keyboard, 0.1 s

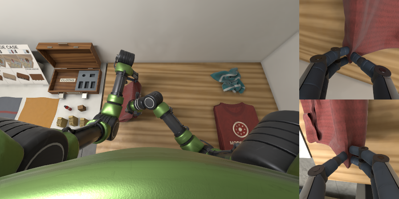R -98 790 233, -20 98 0, 98 20 -1, 2, tips 0 -11 147, 12 8 147, -12 8 147. L -101 786 460, 37 93 5, -93 37 7, 0, tips 0 10 145, 12 -7 147, -12 -6 147. Base. Head 0 68. Camera 941, 0 93 37, 100 0 0

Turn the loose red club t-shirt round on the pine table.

R> a2 r7 x2 L> a2 r6 i1 l1
